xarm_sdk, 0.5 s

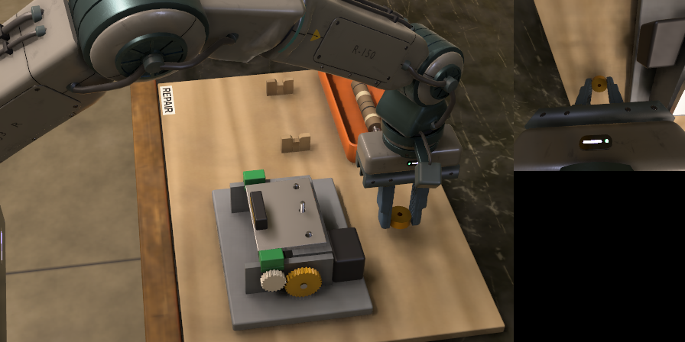R 658 33 43, 1 -1 -100, -100 8 -1, 27. Base. Camera 326 -644 784, 16 72 -67, 97 -22 0
arm.set_servo_cartesian([657.6, 33.2, 42.9, -179.5, -0.3, -94.8])
arm.set_gripper_position(209)
base.move(0.0, 0.0, 0.0)

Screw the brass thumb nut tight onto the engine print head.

arm.set_servo_cartesian([630.5, 31.8, 132.8, -179.8, -0.4, -83.3])
arm.set_gripper_position(0)
